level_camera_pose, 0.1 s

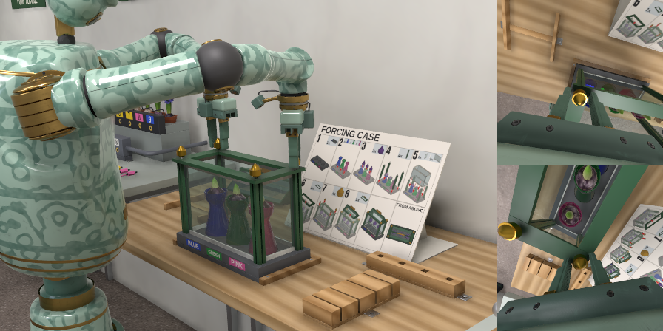R 88 349 1414, -1 100 1, 18 0 98, 34. L -95 350 1640, 0 100 0, 66 0 -76, 35. Base. Camera 600, -1 24 97, 100 5 0
R522587603499600501518500598034 L476587660500600500566500424035 B500500500

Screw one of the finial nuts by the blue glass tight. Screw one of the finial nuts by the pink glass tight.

R522587604500600501518499598019 L476587660500600500566500424019
